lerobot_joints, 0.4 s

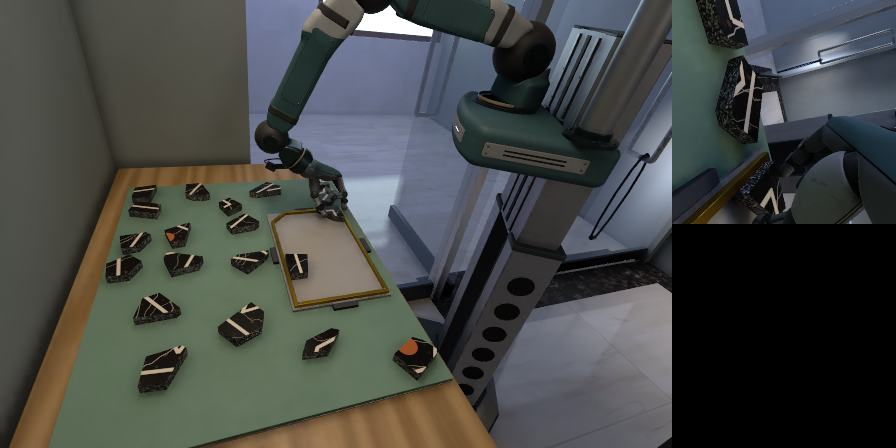R joints -16 69 87 75 139, 393 110 42, -43 28 -86, -67 -74 9, 28, tips 15 17 124, 15 76 125, 6 44 74. Torso joints 808. Base. Camera 261 866 515, 13 -82 -56, -97 -23 11
{"j1.pos": -16.5, "j2.pos": 69.4, "j3.pos": 86.5, "j4.pos": 75.2, "j5.pos": 139.5, "grip.pos": 29, "thumb_x.pos": 15.2, "thumb_y.pos": 17.2, "thumb_z.pos": 124.4, "index_x.pos": 15.2, "index_y.pos": 76.4, "index_z.pos": 125.4, "middle_x.pos": 6.4, "middle_y.pos": 43.5, "middle_z.pos": 73.7, "t1.pos": 808.3, "forward.pos": 0.0, "left.pos": 0.0, "turn_left.pos": 0.0}

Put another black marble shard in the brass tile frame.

{"j1.pos": -16.4, "j2.pos": 67.3, "j3.pos": 88.0, "j4.pos": 75.8, "j5.pos": 139.4, "grip.pos": 29, "thumb_x.pos": 15.3, "thumb_y.pos": 17.8, "thumb_z.pos": 124.5, "index_x.pos": 15.3, "index_y.pos": 76.1, "index_z.pos": 125.4, "middle_x.pos": 6.4, "middle_y.pos": 43.8, "middle_z.pos": 74.1, "t1.pos": 808.3, "forward.pos": 0.0, "left.pos": 0.0, "turn_left.pos": 0.0}
